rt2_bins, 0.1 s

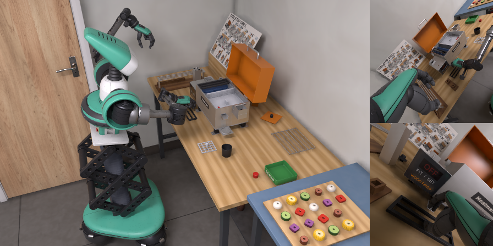R 503 159 24, 35 2 -94, 94 3 35, 33, tips 15 24 124, 24 72 125, 7 72 125, -10 40 66, -21 39 59. L 305 367 401, 0 0 -100, -94 34 0, 35, tips 15 -22 124, 24 -72 126, 6 -72 125, -10 -41 66, -22 -39 60. Base. Camera -44 -1654 1265, 22 78 -58, 95 -30 -4

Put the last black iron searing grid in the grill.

0 125 128 127 128 128 128 161 128 128 128 128 128 128 128 128 128 128 128 128 128 128 128 128 128 128 128 128 128 161 128 128 128 128 128 128 128 128 128 128 128 128 128 128 128 128 128 128
